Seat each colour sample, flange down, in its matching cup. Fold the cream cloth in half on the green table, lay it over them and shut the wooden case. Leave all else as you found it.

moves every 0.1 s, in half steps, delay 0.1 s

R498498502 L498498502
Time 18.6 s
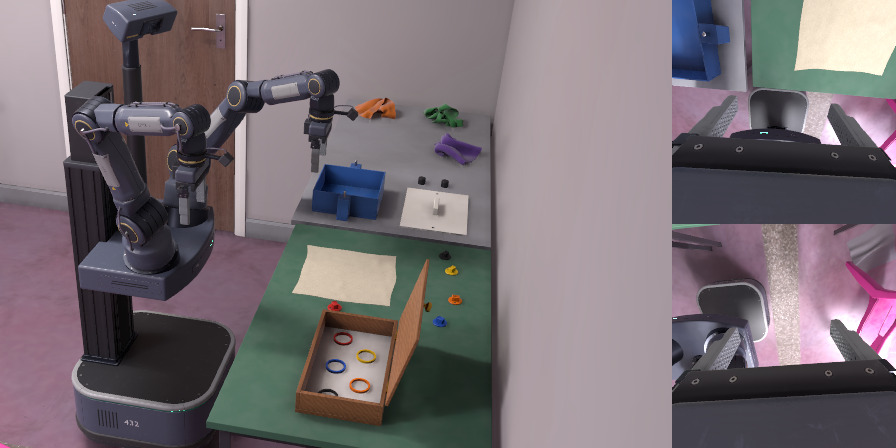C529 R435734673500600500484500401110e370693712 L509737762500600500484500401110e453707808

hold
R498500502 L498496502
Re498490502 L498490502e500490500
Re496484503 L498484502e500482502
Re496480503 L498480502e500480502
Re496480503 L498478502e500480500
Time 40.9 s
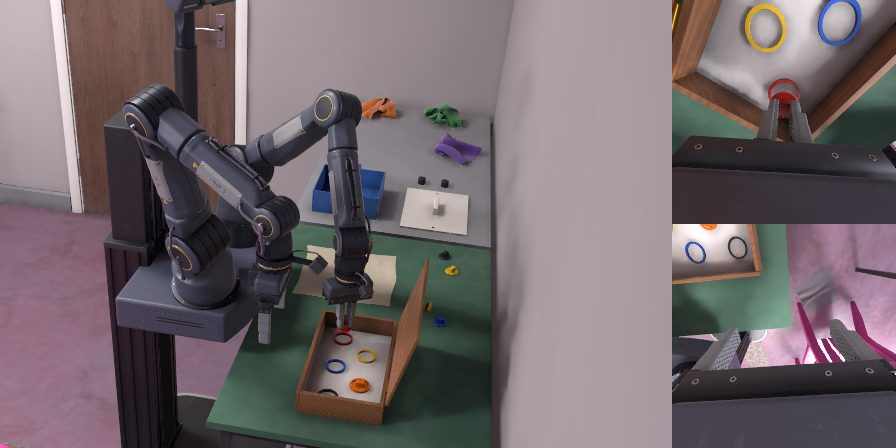C529 R491734564500600500483500401110e430643602 L530788639500600500406500465012e518669689

L498534502
L498522502
L498518502
L498516502
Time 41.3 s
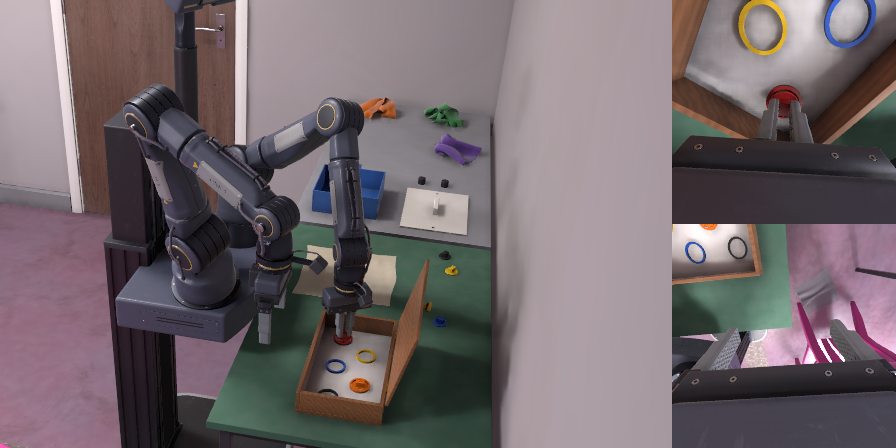C529 R491734564500600500483500401110e430643602 L530794639500600500406500465012e519673685

hold
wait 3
L498500502500502500516
hold
hold
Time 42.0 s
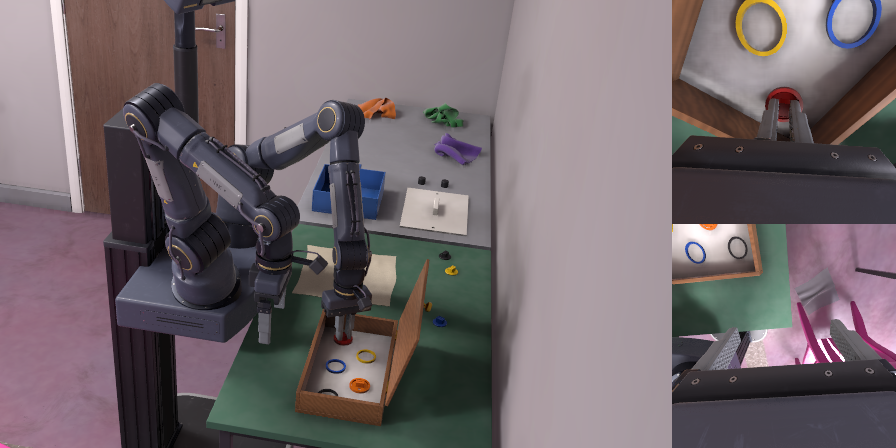C529 R491734564500600500483500401110e430643602 L530796639500600500406500465012e520674684

hold
hold
hold
L501484496
L506456489500498498500
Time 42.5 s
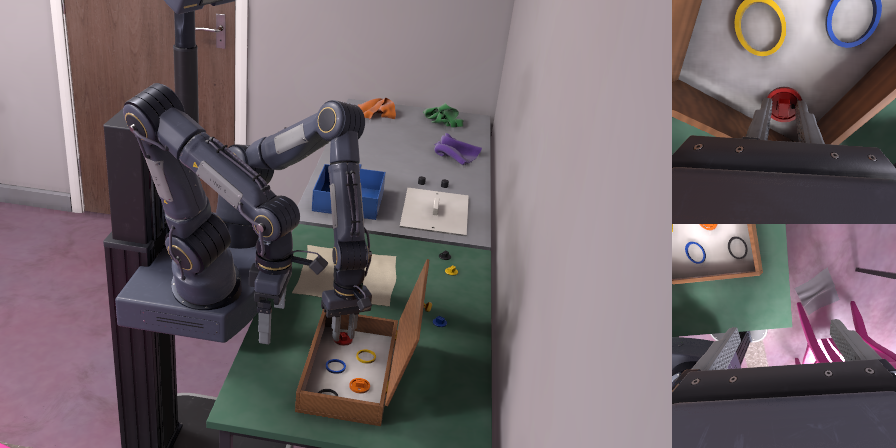C529 R491734564500600500483500401110e430643602 L530796639500600500406500466028e520674684

L519430491
L535414505500498500500
L549426533500494502515
L561452560500486500500
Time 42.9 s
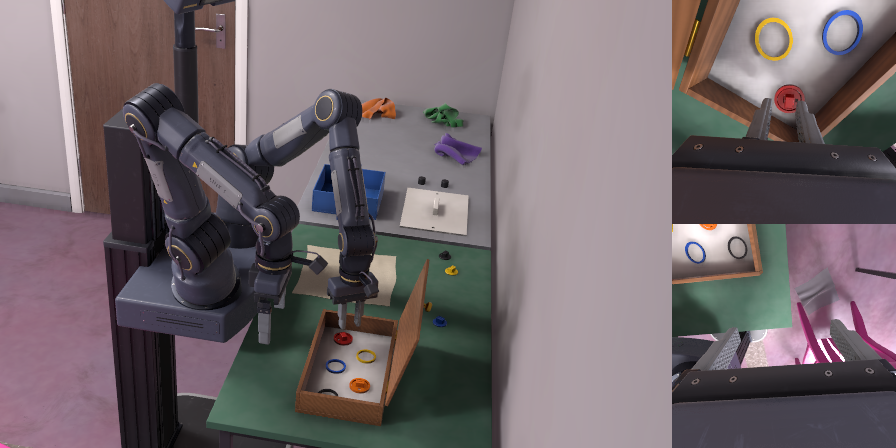C529 R491734564500600500483500401110e430643602 L535783638500600500407500464028e518668690

L566482579500484500500
L568496589500486500500
L566502593500488500500
L566504591500488500500
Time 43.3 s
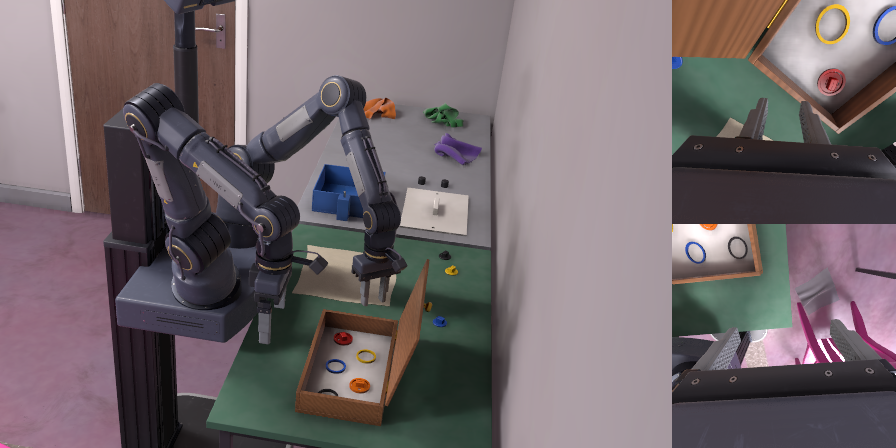C529 R491734564500600500483500401110e430643602 L549777653500600500411500455043e521665704

L568504593500488500500
L566502591500488500500
L566502591500488498500
L566504591502486498500
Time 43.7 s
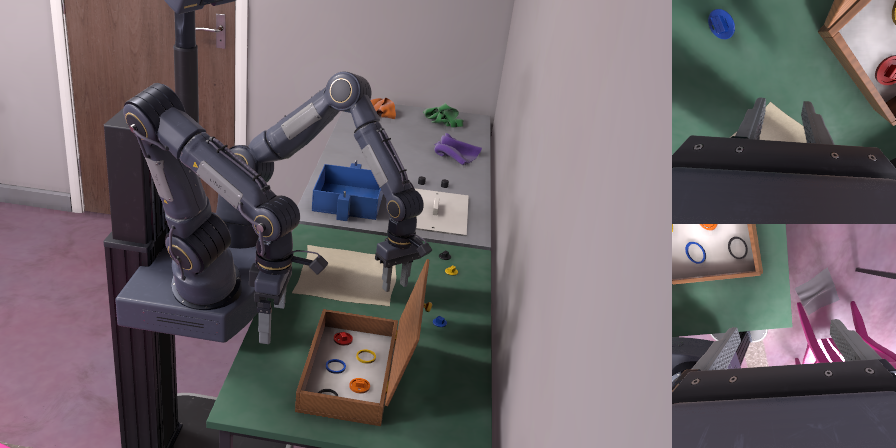C529 R491734564500600500483500401110e430643602 L564778672499600500415499447043e525667716

L566506591502486500500
L566508587500486500500
L568512589500482500500
L563516586500480500500
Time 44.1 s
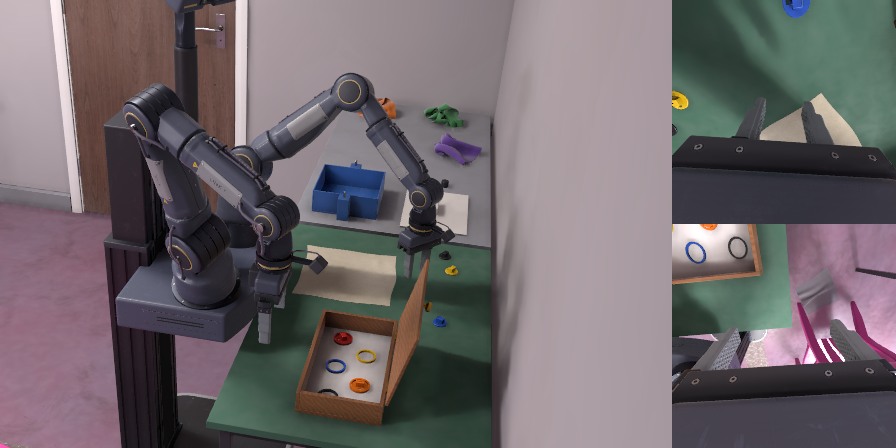C529 R491734564500600500483500401110e430643602 L579779692500600500421500439043e529671726

L568520589500482498500
L567518585500486498500
L567518585500490498500
L567518583502494500500
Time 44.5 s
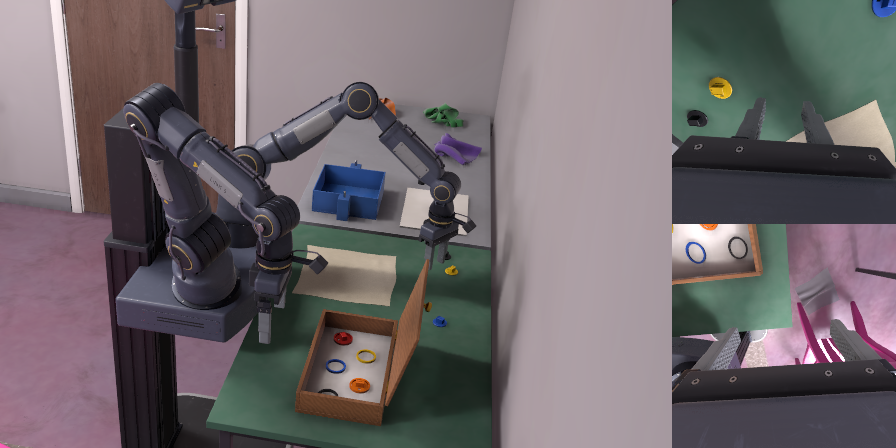C529 R491734564500600500483500401110e430643602 L594783710500600500430500429043e534679733

L560516574502496500500
L547512560500496498500
L530506540
L511502517
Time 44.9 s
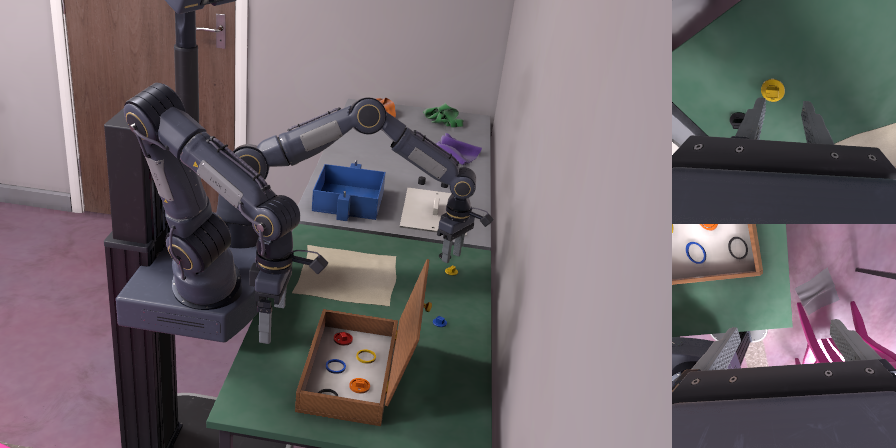C529 R491734564500600500483500401110e430643602 L607787726500600500433500426043e539691738

hold
hold
hold
hold
L498514498
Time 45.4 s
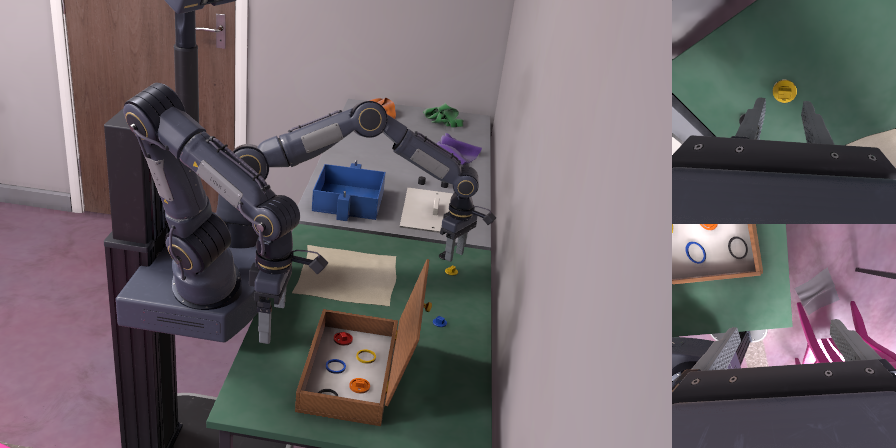C529 R491734564500600500483500401110e430643602 L609788728500600500433500426043e539692739

L498530498
L498538498500500502500
L498534500
L498528500
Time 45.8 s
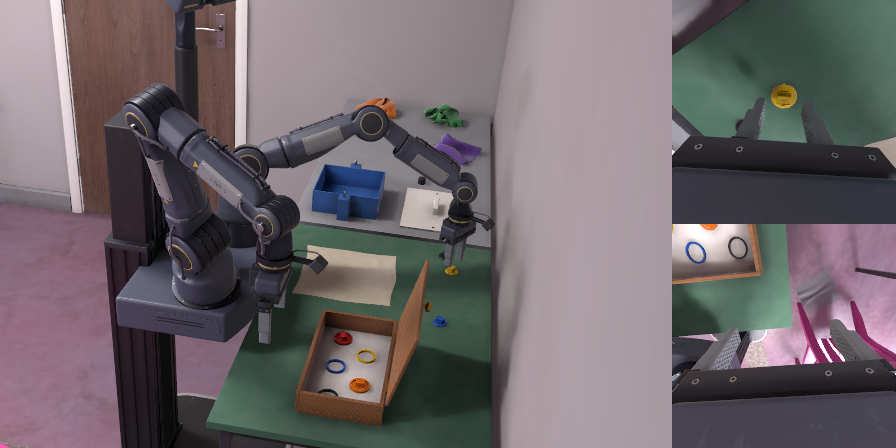C529 R491734564500600500483500401110e430643602 L609793728500600500433500426043e541696738

L498522500
L498514500
hold
hold
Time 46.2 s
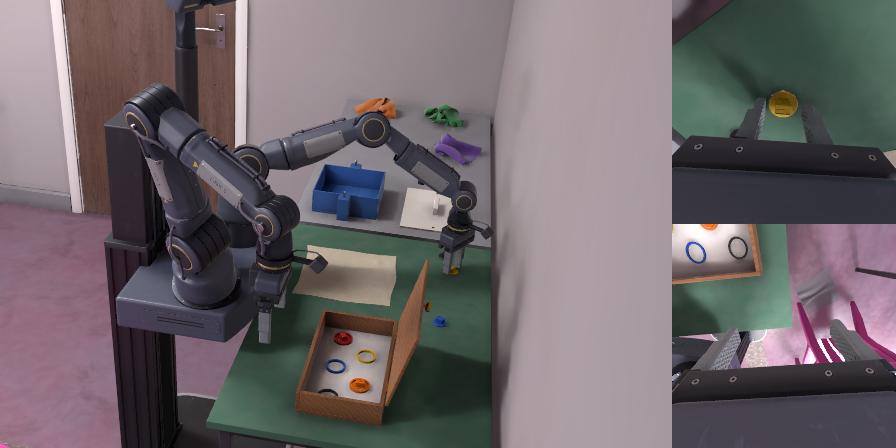C529 R491734564500600500483500401110e430643602 L608798728500600500433500426043e542699738

L498498500500500500460
L498498500500500500460
L498498500500500500460
hold
L498498500500500500460
hold
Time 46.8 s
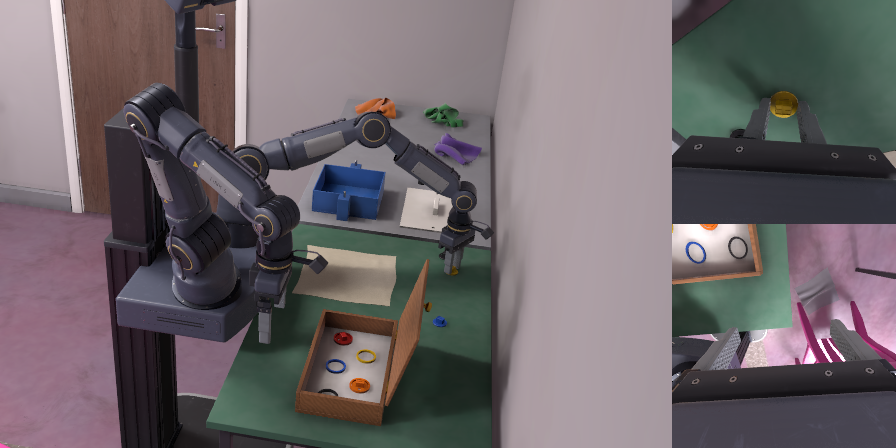C529 R491734564500600500483500401110e430643602 L608798728499600500433500426025e542699738

hold
hold
L497494496
L485478484500494498500
L471458468500486498500
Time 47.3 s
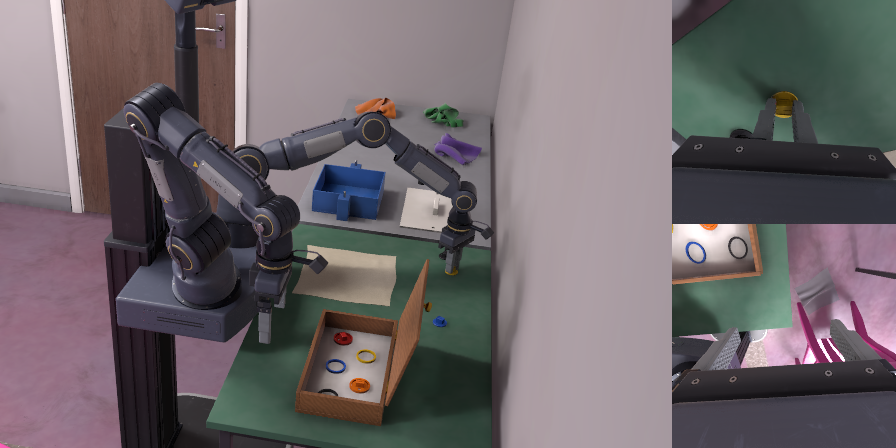C529 R491734564500600500483500401110e430643602 L608798728499600500433500426019e542699738

L452452447500484500500
L437458430500484502500
L432466423500486502500e472440474
L431468419500486500500
